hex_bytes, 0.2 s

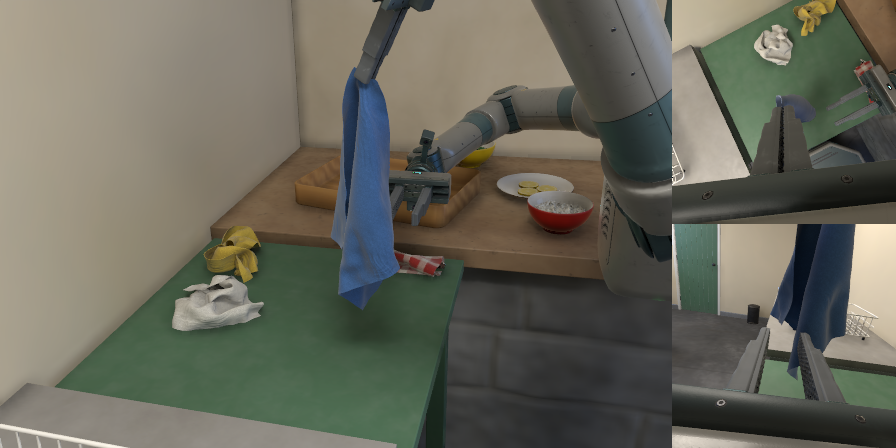R 99 469 1119, -28 3 -96, -96 0 28, 36. L 37 192 1008, -37 89 27, 59 0 81, 2. Base. Camera 694, -2 39 92, 100 4 0

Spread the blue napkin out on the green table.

8057F5843800800800B8C7FE8017FC86E7FD729FFF800800800
